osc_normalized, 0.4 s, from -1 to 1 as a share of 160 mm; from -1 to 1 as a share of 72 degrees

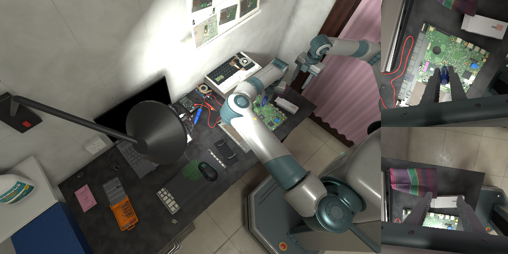R 497 -347 148, 0 0 -100, -100 1 0, 60. L 549 -136 114, 0 0 -100, -86 -50 0, 19. Base. Camera 252 577 1131, 39 -27 -88, -65 -76 -5

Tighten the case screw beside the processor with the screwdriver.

[0.000, 0.000, 0.000, 0.000, 0.000, 0.000, 0.06, 0.005, 0.011, 0.000, 0.002, -0.001, 0.677, 1.00, 0.000, 0.000, 0.000]
